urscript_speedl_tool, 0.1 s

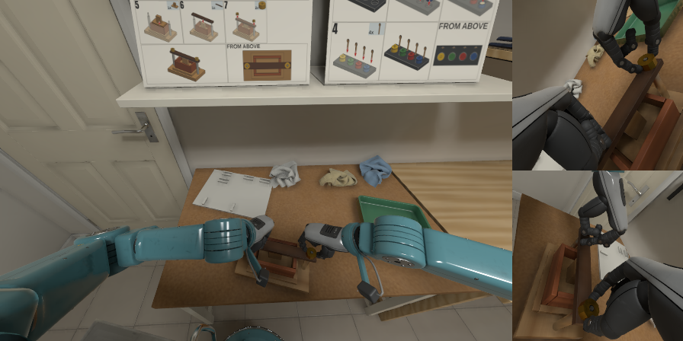R 152 481 191, 0 100 0, -74 -1 67, 10, tips 9 28 125, 20 63 125, 7 44 73. L 16 489 217, 1 100 0, -56 1 -83, 0, tips 21 -44 80, 19 -37 119, 6 -44 75. Base. Head 11 43. Camera 626, 0 68 73, 100 0 0

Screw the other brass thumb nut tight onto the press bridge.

speedl(in_tool([0.000, 0.000, 0.000, 0.00, 0.00, 0.00]), a=5) # right
rq_move(255) # right
set_thumb([0.000, 0.000, 0.000]) # right
set_index([0.000, 0.000, 0.000]) # right
set_middle([0.000, 0.000, 0.000]) # right
speedl(in_tool([0.000, 0.000, 0.000, 0.00, 0.00, 0.00]), a=5) # left
rq_move(255) # left
set_thumb([0.000, 0.000, 0.000]) # left
set_index([0.000, 0.000, 0.000]) # left
set_middle([0.000, 0.000, 0.000]) # left
set_base([0.000, 0.000, 0.00])
set_head([0.00, 0.00])
